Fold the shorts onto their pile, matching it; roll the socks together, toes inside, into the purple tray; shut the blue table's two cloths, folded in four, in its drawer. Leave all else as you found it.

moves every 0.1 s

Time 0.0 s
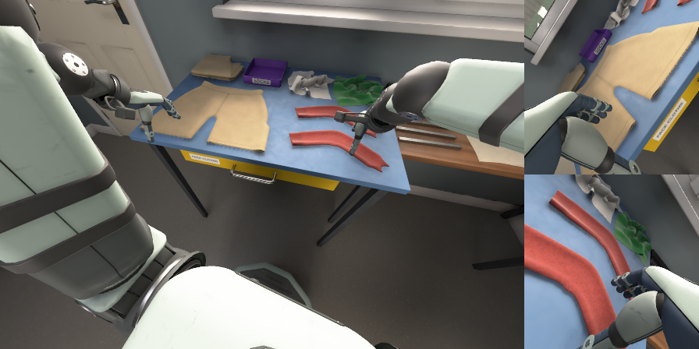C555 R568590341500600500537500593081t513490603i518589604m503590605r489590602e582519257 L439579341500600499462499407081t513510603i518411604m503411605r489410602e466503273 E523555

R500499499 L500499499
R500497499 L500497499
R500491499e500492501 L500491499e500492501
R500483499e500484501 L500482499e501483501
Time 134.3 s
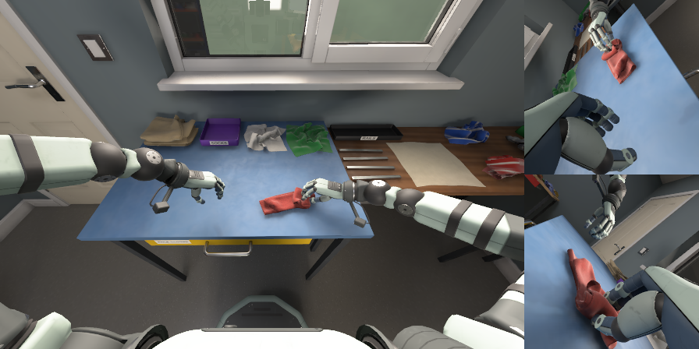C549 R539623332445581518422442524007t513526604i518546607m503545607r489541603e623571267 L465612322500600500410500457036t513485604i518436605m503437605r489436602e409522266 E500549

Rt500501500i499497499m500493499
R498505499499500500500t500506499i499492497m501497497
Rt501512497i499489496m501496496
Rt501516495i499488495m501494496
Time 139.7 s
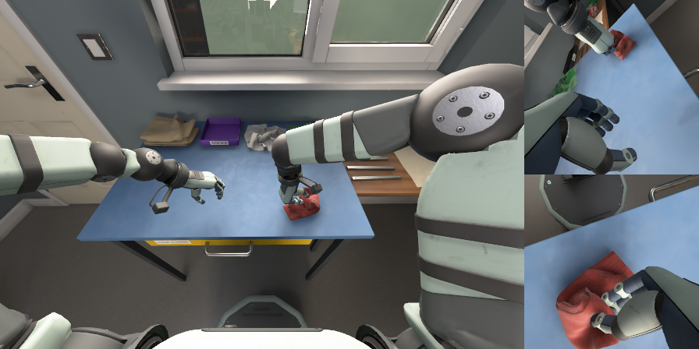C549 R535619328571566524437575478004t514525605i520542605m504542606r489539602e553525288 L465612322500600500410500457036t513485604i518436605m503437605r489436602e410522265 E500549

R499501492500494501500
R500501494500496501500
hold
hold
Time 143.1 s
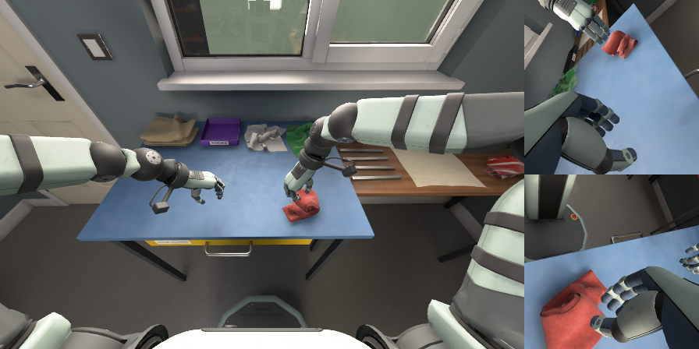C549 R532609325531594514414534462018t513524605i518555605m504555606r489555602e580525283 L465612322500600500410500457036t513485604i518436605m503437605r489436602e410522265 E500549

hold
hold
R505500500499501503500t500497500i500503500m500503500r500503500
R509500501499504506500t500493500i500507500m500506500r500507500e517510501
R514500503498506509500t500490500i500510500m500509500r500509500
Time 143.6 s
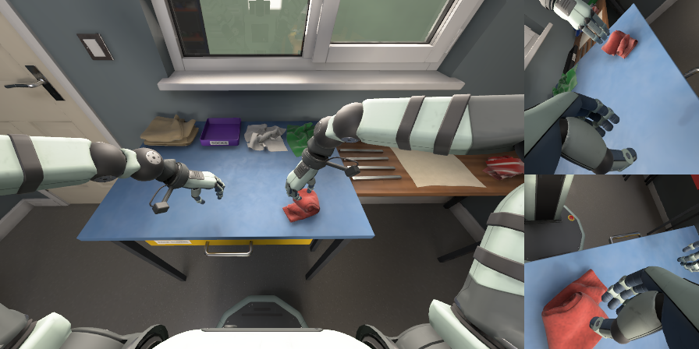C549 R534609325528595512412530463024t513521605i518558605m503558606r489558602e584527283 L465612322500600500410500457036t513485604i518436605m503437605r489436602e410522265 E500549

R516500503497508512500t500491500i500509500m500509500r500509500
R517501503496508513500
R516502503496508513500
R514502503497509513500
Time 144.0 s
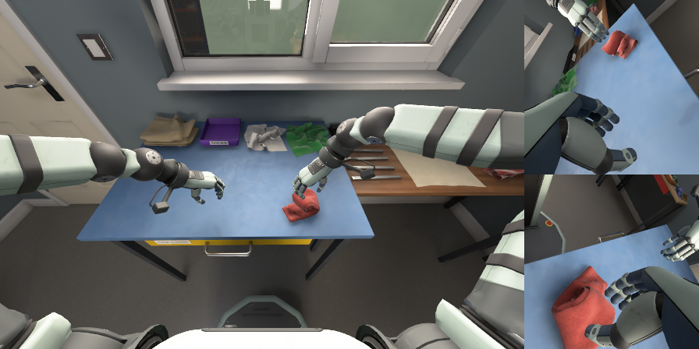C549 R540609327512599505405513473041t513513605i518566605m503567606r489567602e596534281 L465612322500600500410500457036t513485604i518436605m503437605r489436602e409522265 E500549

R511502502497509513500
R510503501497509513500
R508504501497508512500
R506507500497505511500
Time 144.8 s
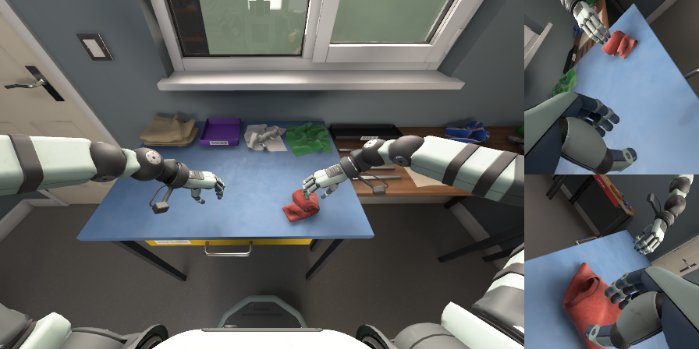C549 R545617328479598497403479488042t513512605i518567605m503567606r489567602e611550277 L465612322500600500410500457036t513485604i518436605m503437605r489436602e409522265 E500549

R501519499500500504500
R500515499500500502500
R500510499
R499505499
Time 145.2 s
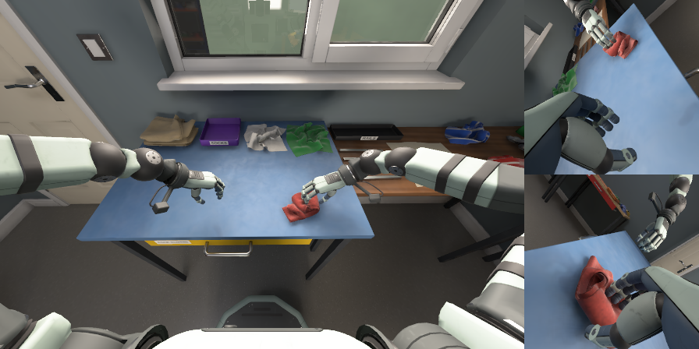C549 R545623328476597497404475488042t513512605i518567605m503567606r489567602e612554278 L465612322500600500410500457036t513485604i518436605m503437605r489436602e409522265 E500549

hold
hold
Rm500500499
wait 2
R499501499500500502500t500503500i500497500m500497500r500497500
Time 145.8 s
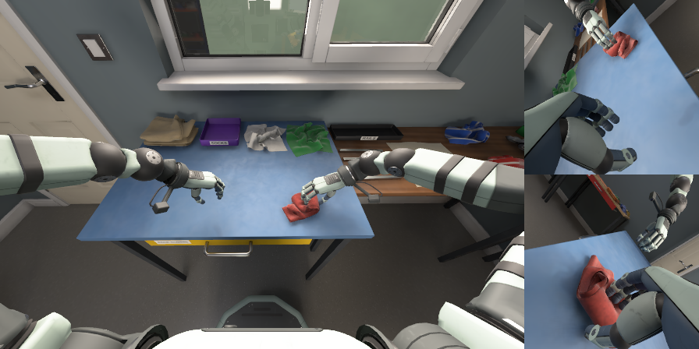C549 R545623328475597497404475488042t513512605i518567605m504567605r489567602e612554279 L465612322500600500410500457036t513485604i518436605m503437605r489436602e410522265 E500549

R498501499500500504500t500505500i500495500m500496501r500495500
R498501499499500505500t500505500i500495500m500496501r500495500
R498501499499500506500t500505500i500495500m500496500r500495500
R498501499499500506500t500504500i500495500m500495500r500495500
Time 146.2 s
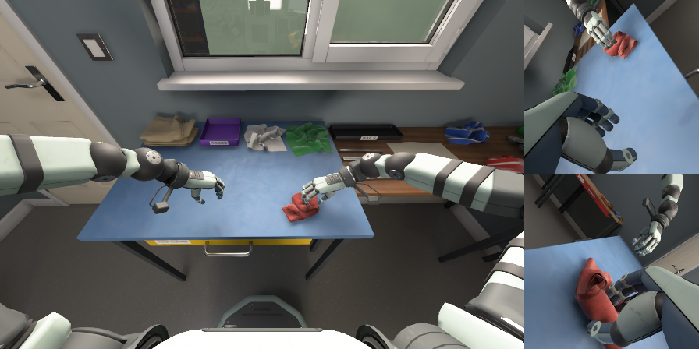C549 R544623328467594496406467488031t513518605i518561605m504562605r489561602e613557278 L465612322500600500410500457036t513485604i518436605m503437605r489436602e410522265 E500549

R497501498499501506500t500504500i500495500m500495500r500495500
R497501498499501506500t500504500i500495500m500495500r500495500
R497502498499500506500t500504500i500495500m500495500r500495500
R497502499499500505500t500504500i500495500m500495500r500495500
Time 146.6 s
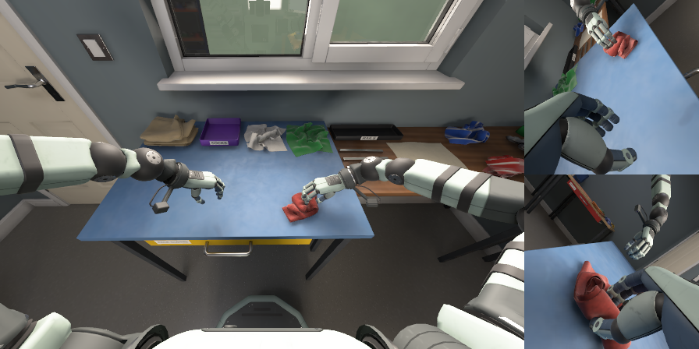C549 R542623328460591495409459488021t513522605i518556605m504556605r489554602e615560278 L465612322500600500410500457036t513485604i518436605m503437605r489436602e409522265 E500549

R497502499499500505500t500504500i500495500m500495500r500494500
R497501499499500506500t500504500i500494500m500495500r500494500
R497502498499500506500t500505500i500494500m500495500r500494500
R497502498499500506500t500505500i500493500m500495500r500494500
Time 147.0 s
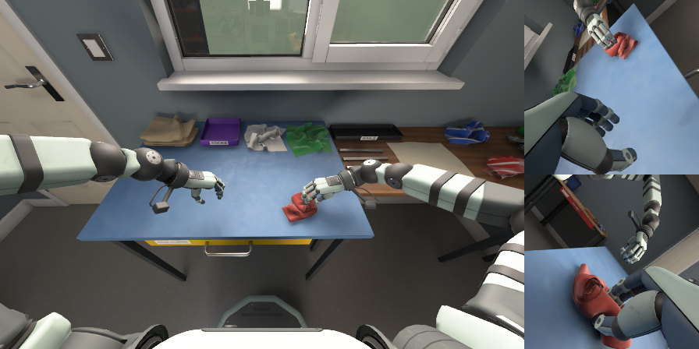C549 R541623328452588494413452489013t512526605i518551606m504551606r489547603e615564278 L465612322500600500410500457036t513485604i518436605m503437605r489436602e409522265 E500549

R497502498499500506500t500506500i500492500m500494500r500494500
R497502498499500506500t500507499i500491499m500494499r500494499
R497502499499500505500t500508499i500490497m500493499r500494499
Rt501503499i499494498m500493499r500495500
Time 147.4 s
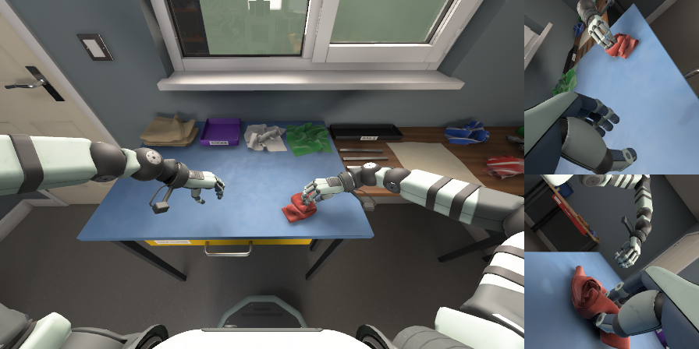C549 R540623328445583493417445489007t512527606i519546607m503547606r489541602e616567278 L465612322500600500410500457036t513485604i518436605m503437605r489436602e409522265 E500549

R498503499500501501500m500493499
R499503498t501508498i499494498m500497498
Rt501514496i499491497m500497497
Rt502519494i499488496m500495497
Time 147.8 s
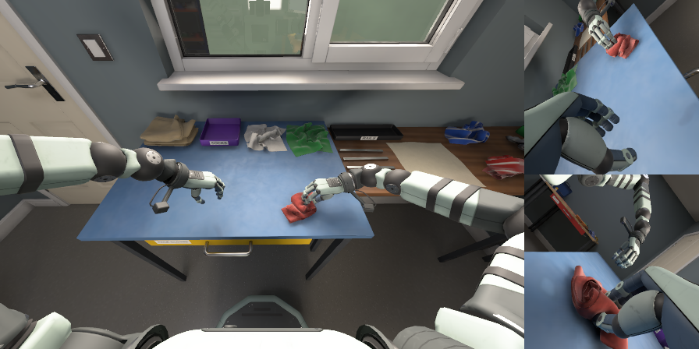C549 R540623328445583494418444490007t512527605i518546607m503547606r489539603e616568278 L465612322500600500410500457036t513485604i518436605m503437605r489436602e409522265 E500549

R499502499t502520493
hold
Ri499488495m501494497
hold
hold
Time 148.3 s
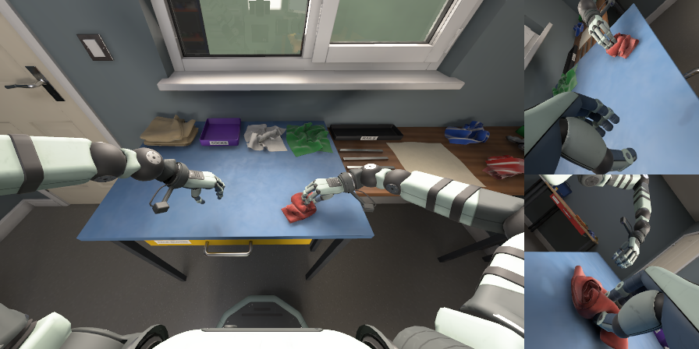C549 R540623328445583494418444490005t512528605i518546606m503547606r489539603e617568278 L465612322500600500410500457036t513485604i518436605m503437605r489436602e409522265 E500549

hold
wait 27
R499500499500498497500
R499497499500497493500
R498494499501496489500
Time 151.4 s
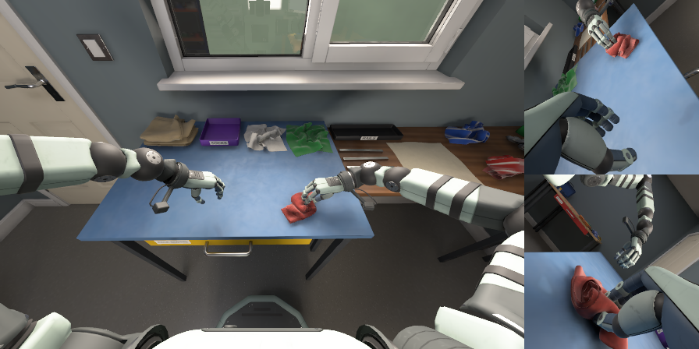C549 R540623328447584493416446488005t512528605i518546606m503547606r489539603e615566278 L465612322500600500410500457036t513485604i518436605m503437605r489436602e409522265 E500549

R498491499502495487500
R498490499502495485500e487476508
R497491499503495485500e486477508
R496492498504495485500
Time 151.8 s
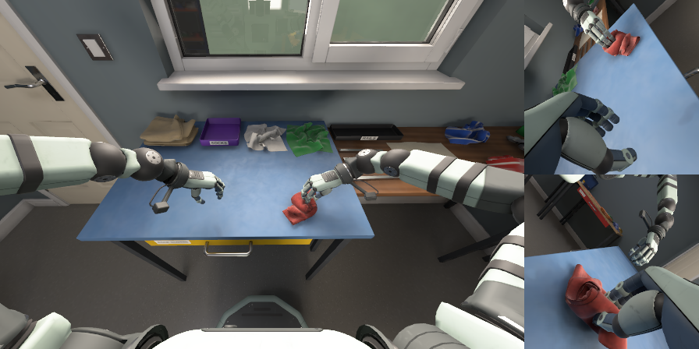C549 R540620328467594493408466481005t512528605i518545606m503546605r489539603e611556281 L465612322500600500410500457036t513485604i518436605m503437605r489436602e409522265 E500549

R496493498504496485500
R496493497504496485500
R495493497504496485500
R495494497504496485500
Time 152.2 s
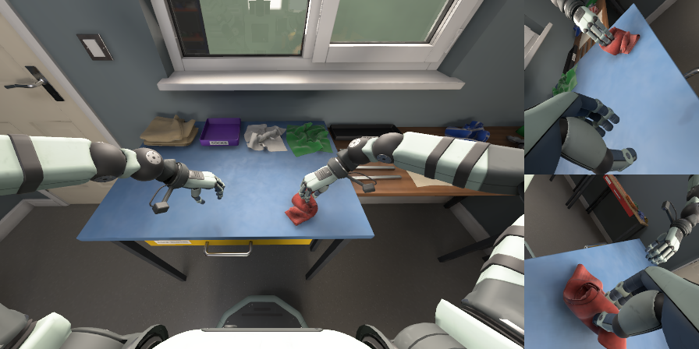C549 R539617327488599497404487474005t512528605i518545606m503546605r489539603e604546283 L465612322500600500410500457036t513485604i518436605m503437605r489436602e410522265 E500549

R495495497504496485500
R495496497504496485500
R494497496504496485500
R493497496505495486500
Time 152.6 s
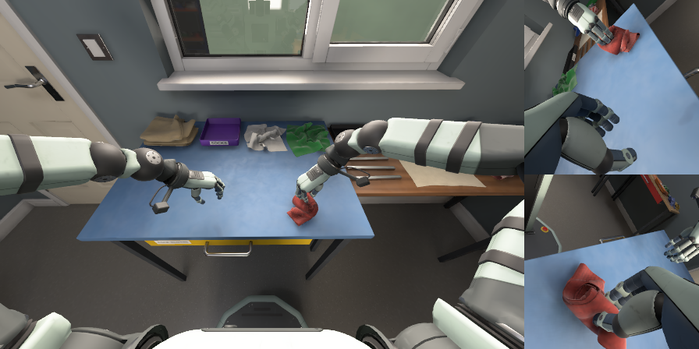C549 R537616326509600503406510468004t512528605i518545606m503546605r489539603e594536284 L465612322500600500410500457036t513485604i518436605m503437605r489436602e410522265 E500549

R493497495506495486500
R493497495506495486500
R492498494506496486500
R491498494506496486500
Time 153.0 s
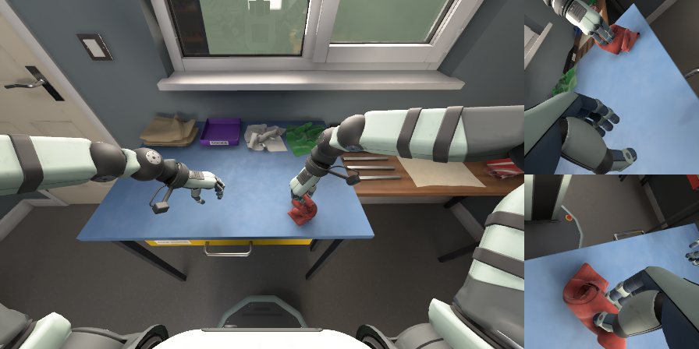C549 R535615325528595512412531464004t512528605i518545606m503546605r489539603e583528285 L465612322500600500410500457036t513485604i518436605m503437605r489436602e410522265 E500549

R491498494506496486500
R490499493506495486500e469490502
R490501493506495486500
R489502492506496486500
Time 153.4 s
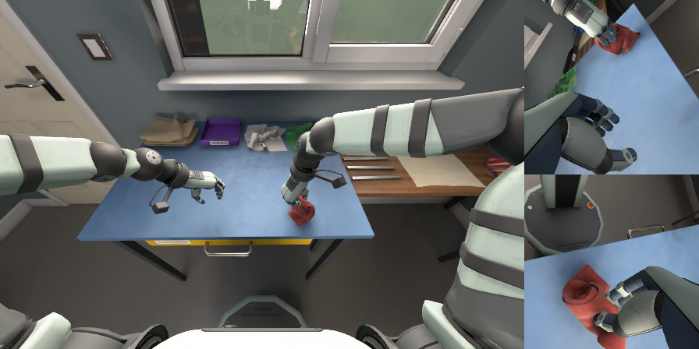C549 R532615323546586523423551462004t512528605i518545606m503546605r489538603e571523285 L465612322500600500410500457036t513485604i518436605m503437605r489436602e410522265 E500549

R488503492507496486500
R487504491508496486500
R488506491507496487500
R488508492506497489500
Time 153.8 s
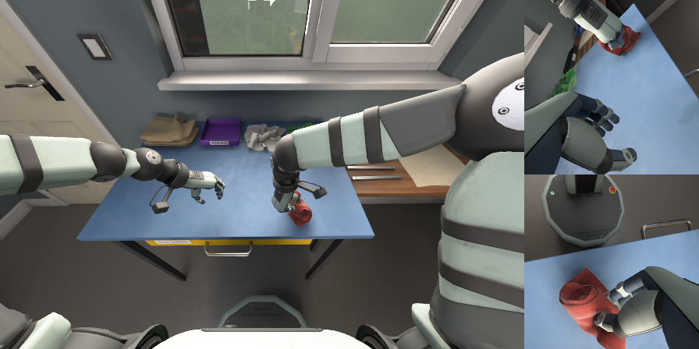C549 R527616320560572534437569464004t512528605i518545606m503546605r489538603e555521284 L465612322500600500410500457036t513485604i518436605m503437605r489436602e410522265 E500549

R490510493505498492500
R492510494504498494500
R495508495
R498504497501499498500
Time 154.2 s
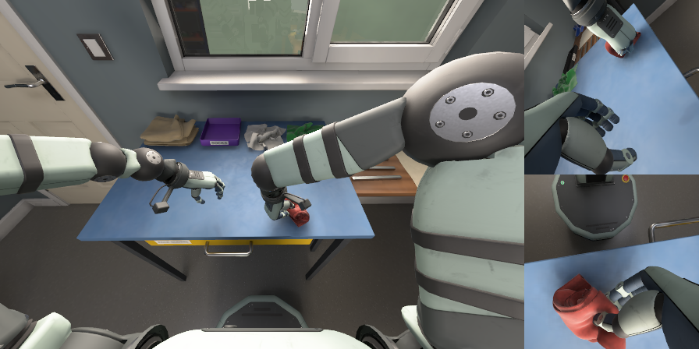C549 R523620318566565539445576466004t512528605i518544606m503546605r489538603e546522284 L465612322500600500410500457036t513485604i518436605m503437605r489436602e410522265 E500549

hold
R501500499500500500500
hold
hold
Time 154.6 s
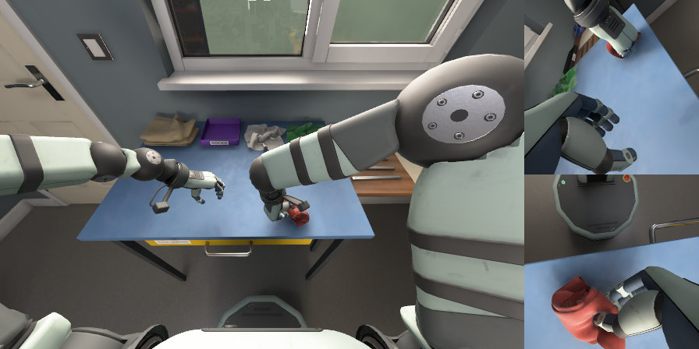C549 R523620317566564539445577466004t512528605i518545606m503546605r489538603e545522284 L465612322500600500410500457036t513485604i518436605m503437605r489436602e410522265 E500549

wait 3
R501499499500500501500t502517495i499491497m500497499r500501500
R500498499t502509497i500499498m500502499r500506500
R499498499499500502500t501499499i500507499m500507500r499514500
R499498499499500502500t501496499i500512500m500508500r500514500
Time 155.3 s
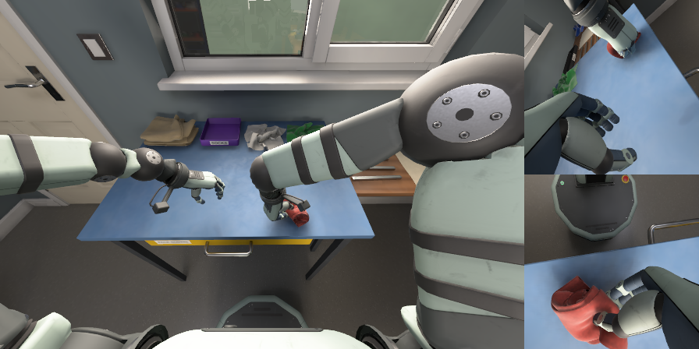C549 R523620317565565539444576466007t512528605i518548605m503549605r489545603e546522284 L465612322500600500410500457036t513485604i518436605m503437605r489436602e410522265 E500549

R500498498499500502500t501495500i500508500m500507501
R500498498499500502500t500495500i500505500m500503500r501505499
R500498498t500498500i500500499
R499498498500500502500i500499500r500501500
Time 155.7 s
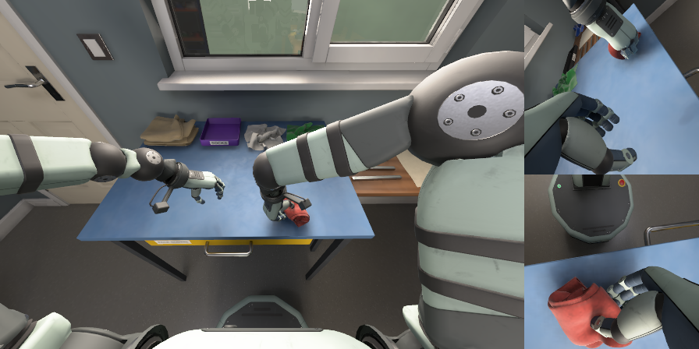C549 R522620317563567538442574465019t513523604i518556605m503555605r490555602e547521284 L465612322500600500410500457036t513485604i518436605m503437605r489436602e410522265 E500549

R499498498500500502500t500501500
R500498498499500502500
hold
hold
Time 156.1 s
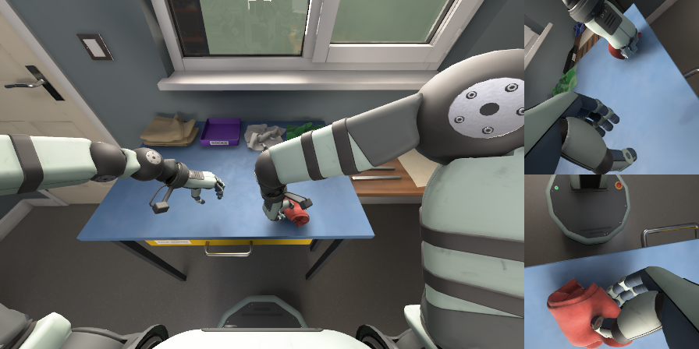C549 R522619317562569537441572464018t513524604i518555605m503555605r489555602e549521284 L465612322500600500410500457036t513485604i518436605m503437605r489436602e410522265 E500549

hold
R497498497499500503500
R493495495497500505500
R493492494495500509500
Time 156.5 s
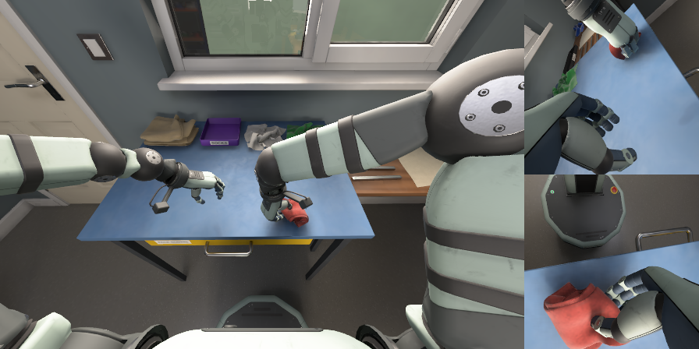C549 R520618315558573535437568462018t513524604i518555605m503555605r489555602e550521284 L465612322500600500410500457036t513485604i518436605m503437605r489436602e410522265 E500549

R494490495493499511500
R498488497492498513500
R502487500491497514500
R506486502491497514500
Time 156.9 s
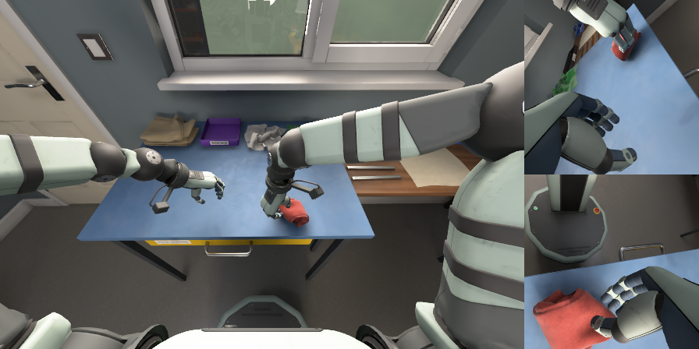C549 R518613315542586527428550453018t513524604i518555605m503555605r489555602e562521284 L465612322500600500410500457036t513485604i518436605m503437605r489436602e410522265 E500549

R508486503491497513500
R509488504493497511500
R508491504495498509500
R505495502
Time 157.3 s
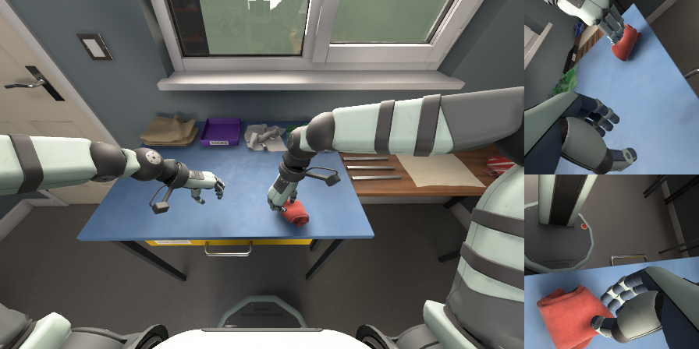C549 R521609316528594520423534446018t513524604i518555605m503555605r489555602e573523284 L465612322500600500410500457036t513485604i518436605m503437605r489436602e410522265 E500549

hold
hold
hold
hold
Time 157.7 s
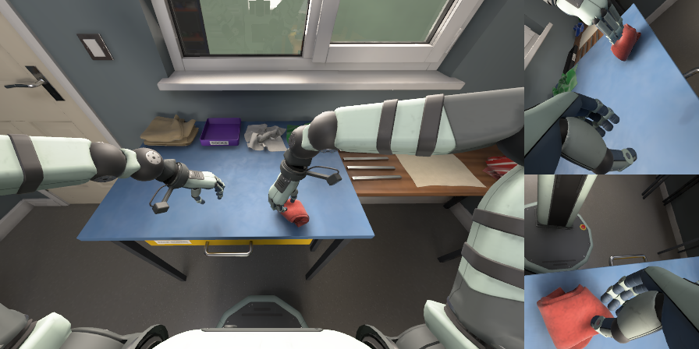C549 R521609316528594520423534446018t513524604i518555605m503555605r489555602e574523284 L465612322500600500410500457036t513485604i518436605m503437605r489436602e410522265 E500549

R506498500499503502500t500498500i500502500m500502500r500502500 L505498499t500502500i500498500m500498500r500498500
R512496501498506503500t500495500i500505500m500505500r500506500 L511496498t500506500i500495500m500494500r500495500
R519495503498509505500t500491500i500509500m500508500r500509500 L517495498t500509500i500492500m500491500r500491500
R523493504498511507500t500493500i500507500e531510494 L521494498t500511500i500490500m500490500r500490500
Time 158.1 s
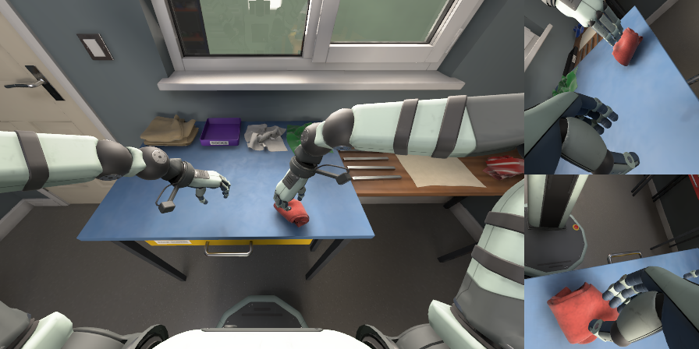C549 R526608317525596515417529453031t513518604i518561606m503561605r489562602e580525282 L469611322500600500410500457049t513491604i518430606m503429605r489429602e412521266 E500549

R525492505498513508500 L523493498t500511500i500489500m500489500r500489500
R525493506498513507500 L523493498t500511500i500489500m500489500r500489500
R524493506498513507500 L522494498t500511500i500489500m500489500r500489500
R522493505498513507500 L521495498t500510499m500490500r500490500
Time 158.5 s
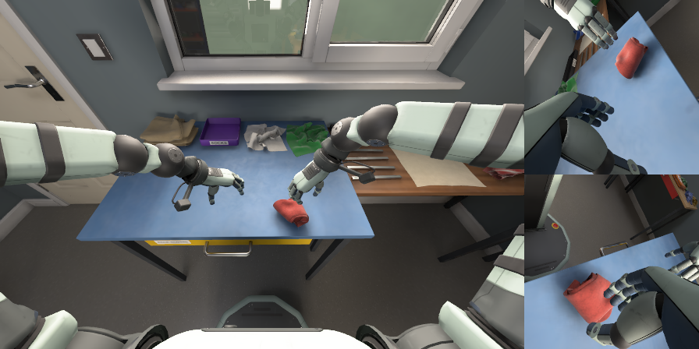C549 R536605320516598508407518469035t512515604i518564606m503563605r489564602e593529278 L478608321500600500410500457078t512506604i518415605m503415605r489415603e417519268 E500549

R522494505498514507500 L521495498i500494499
R522495506497514507500 L521496498499500500500
R522495506497513508500 L521497498
R522496506498513507500 L520498498t500501500
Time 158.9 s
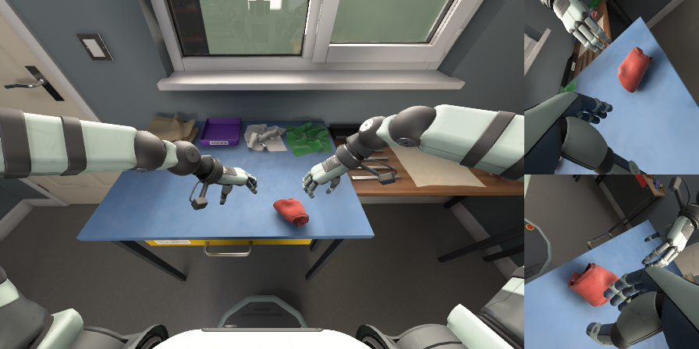C549 R545603323506600502401506488035t512515604i518564606m503563605r489564602e604534273 L487607321500600499410499457081t512510603i518412605m503411605r489410603e423517270 E500549

R521497506499513507500 L519498498
R519497506499513506500 L519498497
R518497506500514505500 L519499497
R518498506501515503500 L519500498
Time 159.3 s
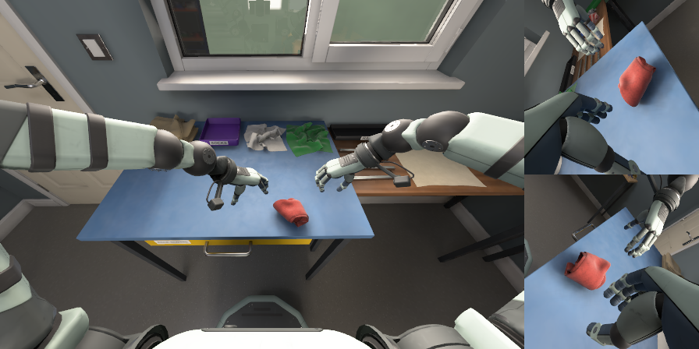C549 R553602326498600501400498508035t512515604i518564606m503563605r489564602e612539267 L495607320500600499410499457081t512511603i518412605m503411605r489410603e429516272 E500549

R518499506501515502500 L519500498
R518499506501515502500 L518500497
R518498506501515502500 L518500497
R517498506501515502500 L518501498
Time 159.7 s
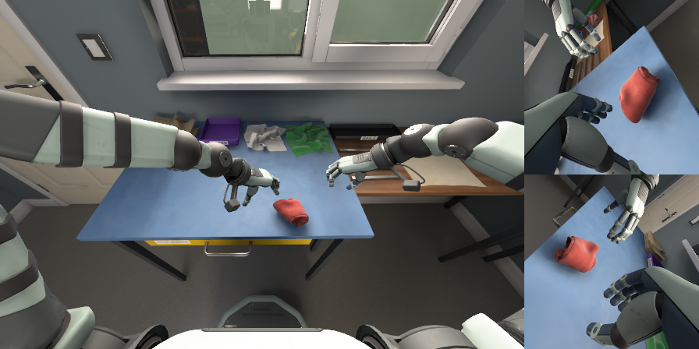C549 R560601329495600503405494529035t512515604i518564606m503563605r489564602e617543262 L503607320500600499410499457081t512511603i518412605m503411605r489410603e435516275 E500549

R516498506502515502500e511513490 L517501498
R516499507502515502500e511514490 L517501498
R516499507502515502500 L517502497
R515499507501515502500 L517502497
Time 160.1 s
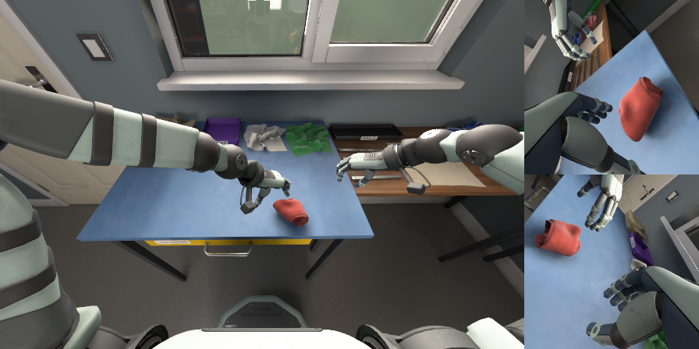C549 R567601332492599506413490549035t512515604i518564606m503563605r489564602e621549257 L511608319500600499410500457081t512511603i518412605m503411605r489410603e441516277 E500549

R515498506501515502500 L517502497500499500500
R515498507502515502500 L516503497
R514499507502515502500 L516504498
R514500507501515502500 L516504498
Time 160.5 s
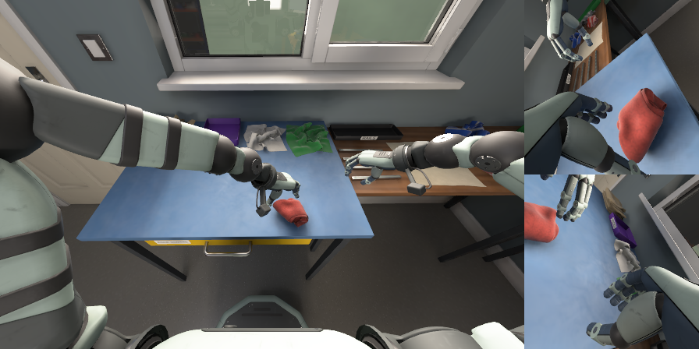C549 R574601336491599510427486566035t512515604i518564606m503563605r489564602e624553253 L518610319499600499410499456081t512511603i518412605m503411605r489410603e448517279 E500549

R513499508501515502500 L516504497
R513499508502514502500 L515504497
R510499506502512502500 L512504497
R507499504501509501500 L509503498
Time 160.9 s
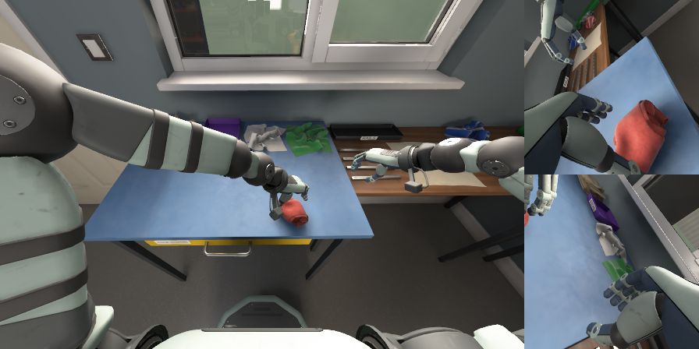C549 R579601339489598514441483579035t512515604i518564606m503563605r489564602e625556251 L524612318499600499410499456081t512511603i518412605m503411605r489410603e453518280 E500549

L504501499
R500499500500502500500
hold
hold
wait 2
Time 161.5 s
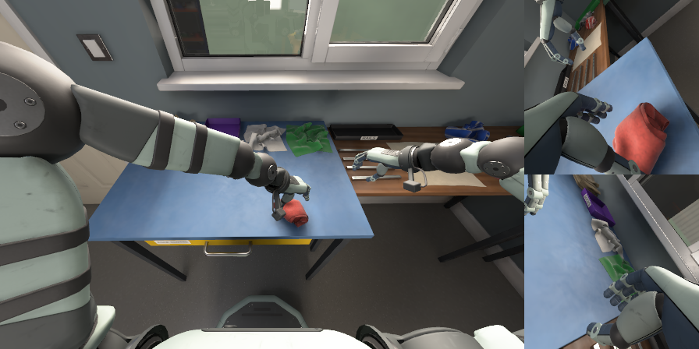C549 R580601340490598514443483581035t512515604i518564606m503563605r489564602e626556251 L525612318500600499410499456081t512511603i518412605m503411605r489410603e454519281 E500549

R498498499
R497498499
hold
hold
hold
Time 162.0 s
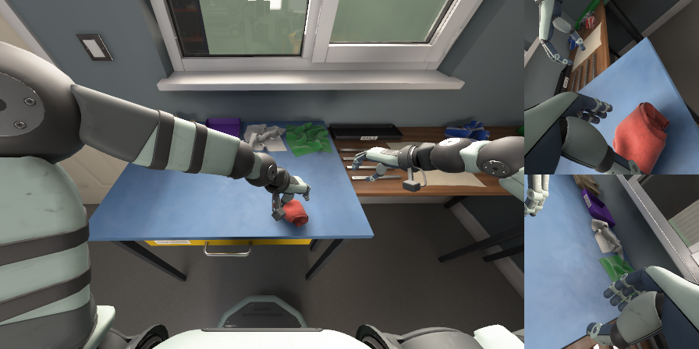C549 R579601340490598514443483581035t512515604i518564606m503563605r489564602e625556251 L525612318500600499410499456081t512511603i518412605m503411605r489410603e454519280 E500549

L501502499500503499500
L502505499501507499500
L502509500501512500500
L502513500501514500500
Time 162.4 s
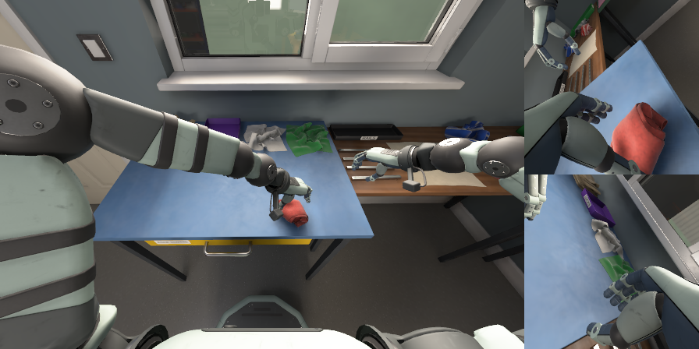C549 R579601340490598514443483581035t512515604i518564606m503563605r489564602e625556251 L526614318500600500406500465081t512511603i518412605m503411605r489410603e454521283 E500549

L502515499500513500500
L501516499500509500500
L500516499500505500500
L499516499
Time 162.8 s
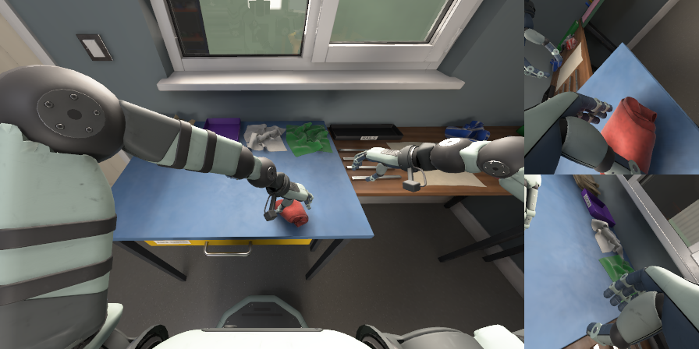C549 R579601340490598514443483581035t512515604i518564606m503563605r489564602e625556251 L527621318500600500402500478081t512511603i518412605m503411605r489410603e456525288 E500549

L499514499
L499511499
L499505499
hold
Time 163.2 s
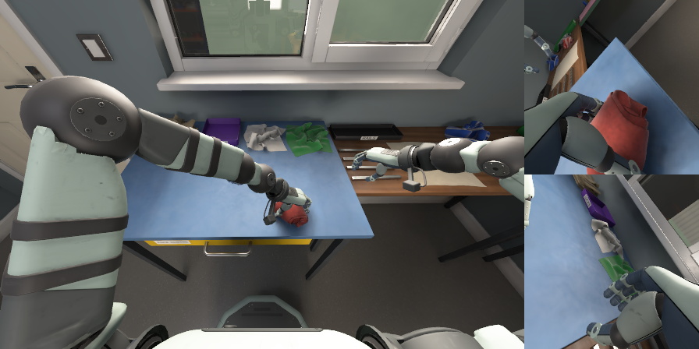C549 R579601340490598514443483581035t512515604i518564606m503563605r489564602e625556251 L527626318500600500402500479081t512511603i518412605m503411605r489410603e457528290 E500549

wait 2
Lt500497501i500502501m500502500r500501500
Lt500493501i500505501m500505500r500505500
Lt500490501i500508501m500508500r500508500
Lt500489500i500510500m500510500r500510499
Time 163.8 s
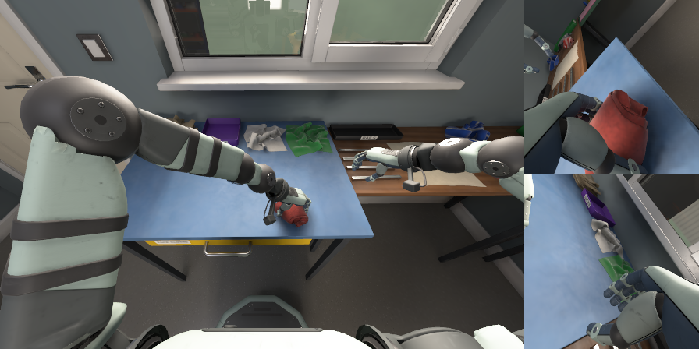C549 R579601340490598514443483581035t512515604i518564606m503563605r489564602e625556251 L527626318500600500402500479074t513504605i518418606m503416605r489415603e457528290 E500549

Lt500490500i500510500m500511500r500510499
Lt500489500i500509499m500511500r500510500
Lt500489500i500510500m500511500r500511500
Lt500488500i500510500m500511500r500511500
